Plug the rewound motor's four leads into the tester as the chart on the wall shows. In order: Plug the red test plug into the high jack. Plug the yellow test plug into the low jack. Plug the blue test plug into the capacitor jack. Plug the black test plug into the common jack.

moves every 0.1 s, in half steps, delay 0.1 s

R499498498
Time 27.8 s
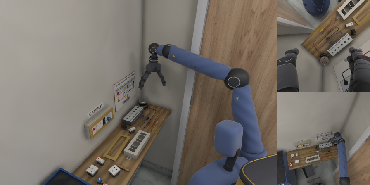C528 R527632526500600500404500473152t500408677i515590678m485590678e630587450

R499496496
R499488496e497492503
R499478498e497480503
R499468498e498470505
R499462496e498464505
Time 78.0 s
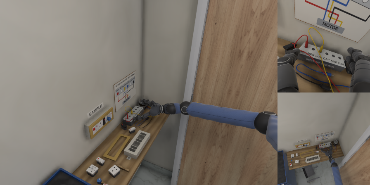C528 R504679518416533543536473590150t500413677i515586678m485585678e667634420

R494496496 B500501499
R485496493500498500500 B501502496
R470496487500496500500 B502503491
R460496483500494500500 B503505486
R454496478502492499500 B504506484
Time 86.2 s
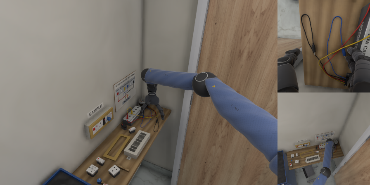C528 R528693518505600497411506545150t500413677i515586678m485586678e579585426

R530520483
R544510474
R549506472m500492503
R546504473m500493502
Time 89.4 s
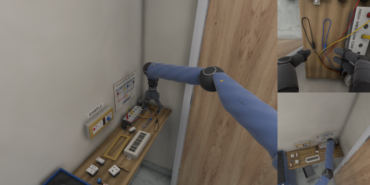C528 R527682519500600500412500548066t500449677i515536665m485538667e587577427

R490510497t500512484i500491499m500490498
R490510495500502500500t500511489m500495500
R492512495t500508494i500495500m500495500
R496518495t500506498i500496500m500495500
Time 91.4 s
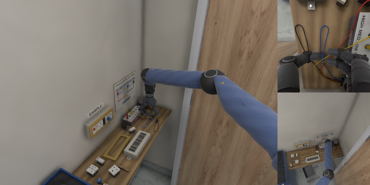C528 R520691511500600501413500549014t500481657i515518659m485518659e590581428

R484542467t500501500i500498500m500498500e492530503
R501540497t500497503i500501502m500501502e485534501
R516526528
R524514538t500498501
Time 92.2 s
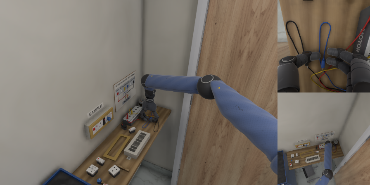C528 R522701515500600499413500549016t500480659i515518660m485518660e586588428

R514498522
R509498512
R503498501
hold
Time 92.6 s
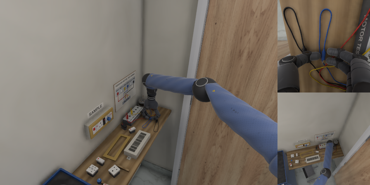C528 R525702520500600500413500549016t500480659i515518660m485518660e582591427

hold
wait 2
R498500490
R495502485
R495502487
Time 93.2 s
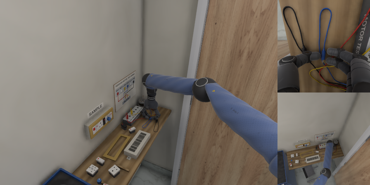C528 R525702520500600500413500549016t500480659i515518660m485518660e582591427

R498500488
R499500492
hold
Rt500505500i500496500m500496500
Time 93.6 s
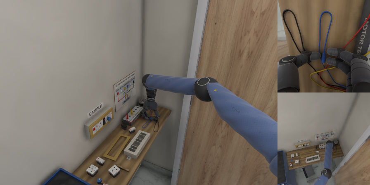C528 R525702519500600500413500550016t500480659i515518660m485518660e584590428

Rt500506500i500495500m500495500
Ri500495500m500495500
Rt500504500i500495500m500495500
Rt500503500i500495500m500499500
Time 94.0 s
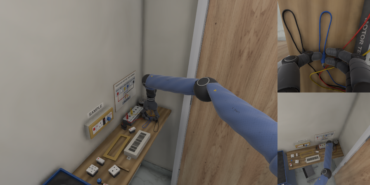C528 R524703519500600500413500549007t500485659i515514660m485514660e583591428

Rt500498500i500495500
Ri500494500
Rt500503498i500497498m500496498
hold
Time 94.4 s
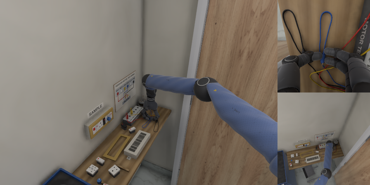C528 R524702519500600500413500549005t500484659i515509661m485513660e583591428

R501492496
R501488496
R501482496t500504498
R501480496i500497498m500496498
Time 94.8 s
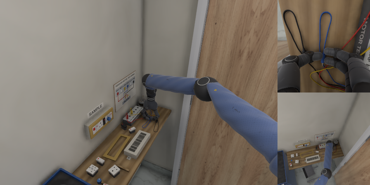C528 R524701519500600500413500549003t500486658i515509660m485512660e584590428

R501478496t500505497
R500478494
R500478494
R501482496t500506497i500496498m500494498
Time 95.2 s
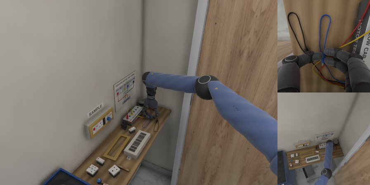C528 R525698519500600500413500550003t500486658i515510660m485512660e584588428

R499488496
Rt500507496i500495497m500494497
hold
Rt500508495i500494496m500493496
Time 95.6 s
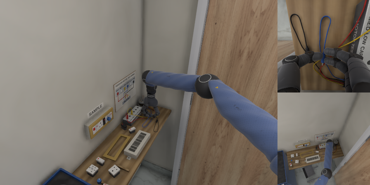C528 R524695519500600500413500549002t500486659i515509660m485512660e584586428

R501496496
R502492495501504504500t500509495i500493496m500492496
R502482495503510509500
R501472497504518518500t500510494m500491495
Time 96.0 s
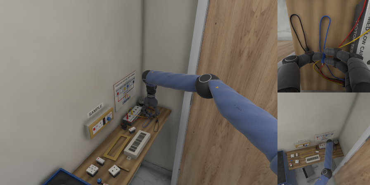C528 R524695519499600500414499550002t500486658i515509660m485512660e586586428

R499466496505522526500
R495466498506524528500t500511494i500492496m500490495
R492466501505526530500e596508506
R485468501503526531500t500512493i500491495e592518503
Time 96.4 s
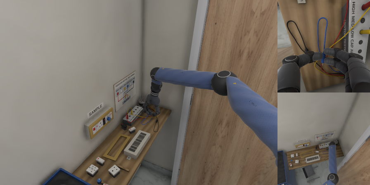C528 R524689519484599506423484562002t500486658i515509660m485512660e607584431

R484468502503526531500t500513492m500489494e585528501
R484472504501526533500
R482474504500524534500i500490494m500488494
R481476505500522534500
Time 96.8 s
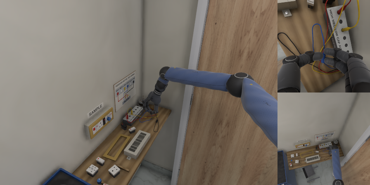C528 R520683520465593513442468575002t500486659i515509660m485512660e627587431

R477478506500522534500t500514491i500489493m500487493
R477482506498522535500
R477482506496522536500t500515490i500488493m500486492
R477486506495520534500e543556489
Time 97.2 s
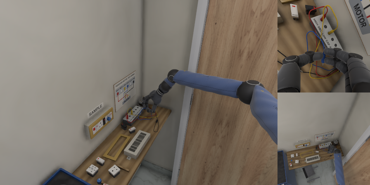C528 R515678522446582519465458584002t500487659i515509660m485512661e640597429

R476488504496518536500e541560490
R474490505494518536500t500517489i500487492m500485492e534568488
R475490507494516536500e529572485
R475496507492514537500e524576483
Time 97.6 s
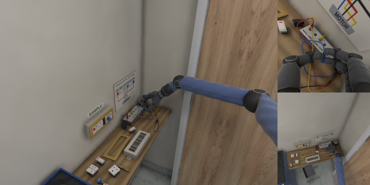C528 R510675524431568525488456589001t500487659i515509660m485512661e649608427

R475498507491514539500t500518488i500486491m500484491e518578485
R477496506491514539500
R476498504490512538500t500519487i500485491m500483490
R478500504490510538500
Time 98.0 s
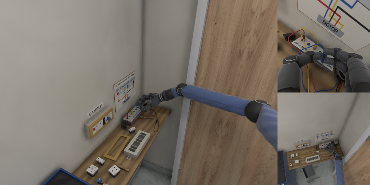C528 R505674526418550528509462592001t500487659i515509660m485512661e654622424

R478502504491508539500
R480504503489506540500
R482506502486504539500
R484508502486504539500e477578478
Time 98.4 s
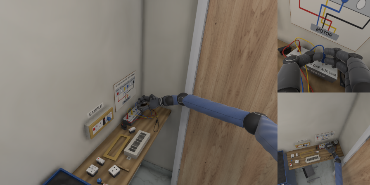C528 R500674528409529530523475594001t500487659i515509660m485512661e654638420

R485508499488504538500
R487508498489502534500
R489512500489500529500
R493520498494500519500
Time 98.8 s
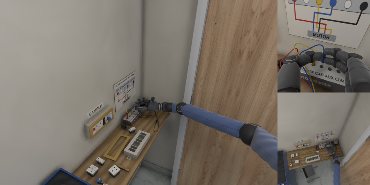C528 R497675529405508530529492595001t500487659i515509660m485512661e650652416

R495526498499500509500
R499518498
R497510497
R499504496
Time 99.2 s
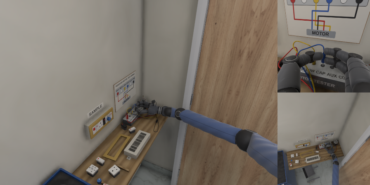C528 R497679529405501530530497595001t500487659i515509660m485512661e646659413

R499502496
hold
hold
hold
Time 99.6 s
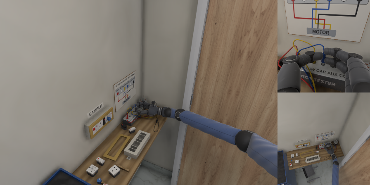C528 R496681529405501530530497595001t500487659i515509660m485512661e646660413

hold
R491496499
R485494501
R482496504
R486498503
R490500502
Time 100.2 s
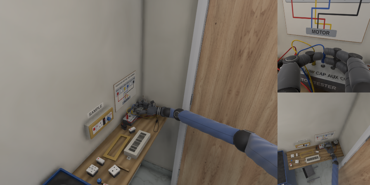C528 R494680530405501530530497595001t500487659i515509660m485512661e643660414

R494500500
R495502498
R497504497
R499506498
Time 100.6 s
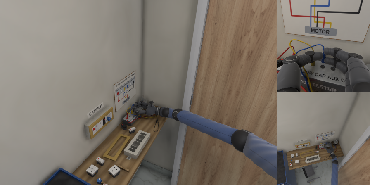C528 R493681531405501530530497595001t500487659i515509660m485512661e641660414

R499506498
R499506496
R499506496
hold
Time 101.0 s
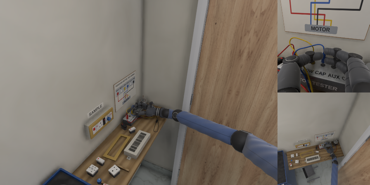C528 R493683531405500530530497595001t500487659i515509660m485513661e641661414

hold
hold
R499508498
R499512498
R501516497e492502501
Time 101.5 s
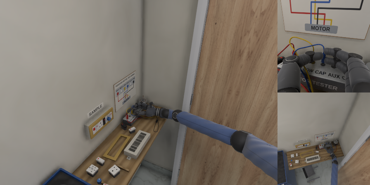C528 R493684531405500530530497595001t500487659i515509660m485513661e640661414

R501516497
R501520497
R499522496
R499520496
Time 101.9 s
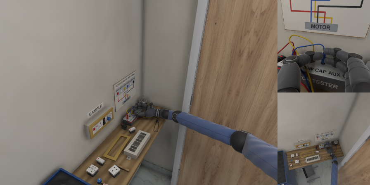C528 R493685531405500530530496595001t500487659i515509660m485512661e639661414

hold
hold
R501506496t500517488i500487491m500484491
R501500496t500507494i500497495m500494495
R501498496t500494500i500508499m500505499
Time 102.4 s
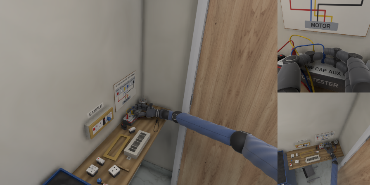C528 R493686531405500530530497595001t500487659i515509660m485512661e639661414

R501496496t500490502i500513500m500509500
Rt500488502i500513501m500510500
Rt500493500i500508501m500509500
R499496498t500496499i500502500m500506500
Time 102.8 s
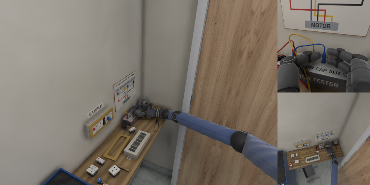C528 R493686530405501530530497595018t500479660i515519660m485519660e640661414

Rt500498499m500501500
Rt500500499m500498500
Rt500501500
R511496494
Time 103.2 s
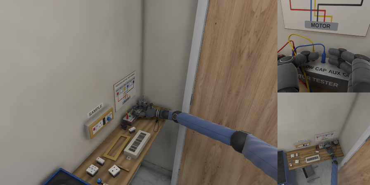C528 R493686531405501530530497595025t500476658i515522660m485524660e640661414

R529492487
R539488484504500492500
R531482485510502480500
R527478486514502469500e547438517
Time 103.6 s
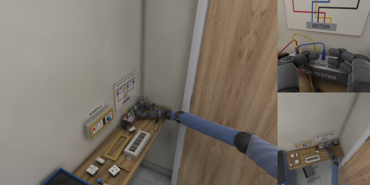C528 R498685529405502530530495595023t500477658i515522660m485522660e646661413

R526482484516500467500e545430518
R531480485515498465500
R532480482514496463500
R534478481515496465500
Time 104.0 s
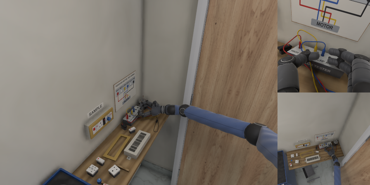C528 R504682526408521533528478593023t500477658i515522660m485522660e658647415

R536480481513494466500
R536480481512492464500
R536480481512490464500
R535482479511490464500e510424516
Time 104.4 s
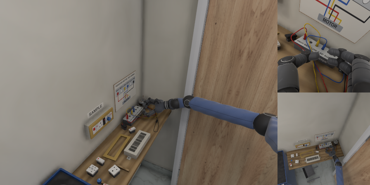C528 R512679523414540533517462591023t500477658i515522660m485522660e665633417

R535484479510488462500
R533484480510486462500
R531488480509484465500
R529490481507484466500
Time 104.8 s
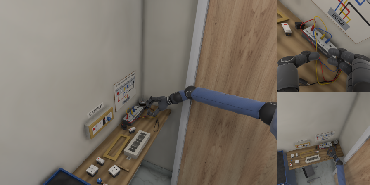C528 R520677519424558531498452588023t500477658i515522660m485522660e668618420

R527492482507482466500
R526492482505482466500
R522496484504480464500e458438519
R518496485503478467500
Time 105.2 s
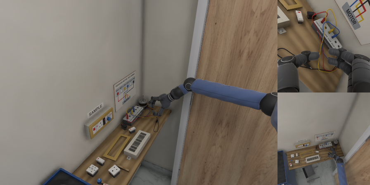C528 R528676515436573526476450583022t500477658i515522660m485522660e666606422

R517498488503478467500
R517502488503478467500
R510502488502476470500
R509502490500476470500
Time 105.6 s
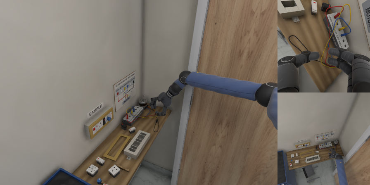C528 R532677512451585519452455575022t500477658i515522660m485522660e658595425

R507504491500474470500
R504506492498474471500
R502506495498474471500
R500508494498474471500e405462513
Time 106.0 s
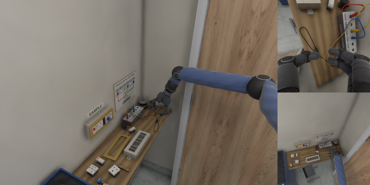C528 R535679511467594512430467564022t500477658i515522660m485522660e645586428

R500508494498474471500e398466511
R498508494496472472500e393476509
R496510495495472474500e385470505
R495512498496474476500e384470502
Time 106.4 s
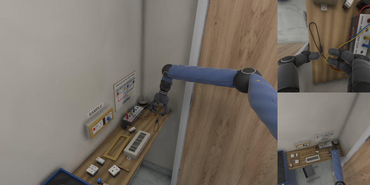C528 R537682510484599505414484549022t500477658i515522660m485522660e627579430

R496512499496478478500
R497518497496484484500
R499522496497492492500
R499522496
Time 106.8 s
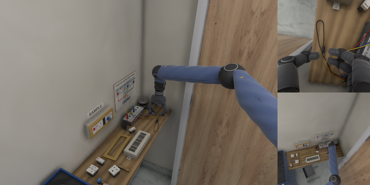C528 R537686510499600500406499534022t500477658i515522660m485522660e610575429

R499516496
R499508496
R499502496
hold
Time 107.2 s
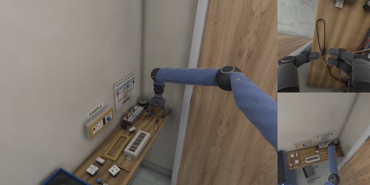C528 R537690510500600500406500533022t500477658i515522660m485522660e608577430

hold
hold
hold
R497514499t500501500i500499500m500499500
R498532501t500507497i500494498m500494498
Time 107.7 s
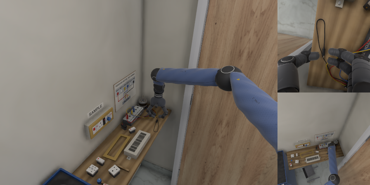C528 R537690510500600500406500533022t500477658i515522660m485522660e608577430

R498538501t500501499i500498499m500499499
R498534501t500508496i500493497m500493497
R499530496502500499500t500499502i500500501m500500501
R499524496t500503500i500497500m500497500
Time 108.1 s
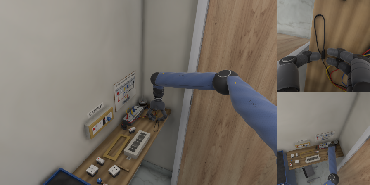C528 R536699511500600499406500533012t500482656i515517658m485517658e606582430

R499514496t500497502i500502502m500502502
R499510496t500498501i500502501
hold
Rt500499501
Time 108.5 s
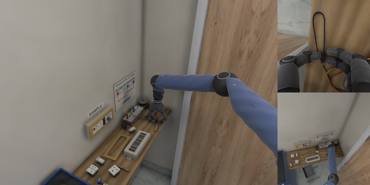C528 R536703511500600500406500533015t500481658i515518660m485518659e606585431

Rt500504501i500496501m500496501
Rt500505500i500495500
Rt500505500i500495500m500495500
Rt500504500i500495500m500495500
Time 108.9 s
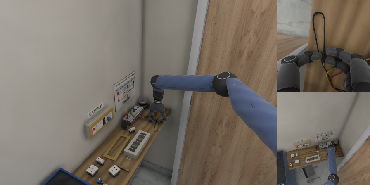C528 R536702511500600500406500533009t500484658i515515660m485515660e606585431

Rt500503500i500495500m500495500
Rt500498500i500495500m500500499
Ri500495500m500501499
Rt500503498i500497498m500496498
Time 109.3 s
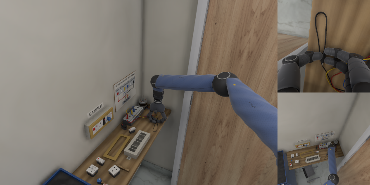C528 R536702511500600500406500533005t500484659i515510661m485513660e606585431

hold
R501492497
R499488498
R499482496
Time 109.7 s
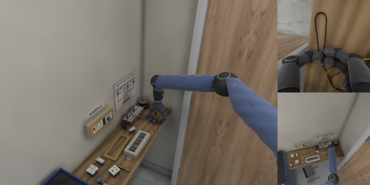C528 R537702511500600500406500533003t500485658i515509660m485512660e606585431

R499478496t500504498m500496498
R499476496i500497498
R499476496e485494499
R499478498t500506497i500496498m500495498e487492498
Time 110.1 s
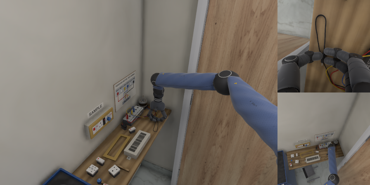C528 R536698510500600500406500533003t500485658i515509660m485512660e607583430

R499482498
R499490496
Rt500507496i500495497m500494497
hold
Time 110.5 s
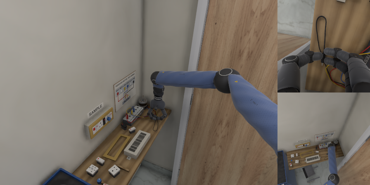C528 R536695511500600500406500533002t500486659i515509660m485512660e607580430

Rt500508496i500494497m500493497
hold
R501492496501506504500t500509495i500493496m500492496
R501486497505510507500
R500476500509518512500t500510494i500492496m500491495
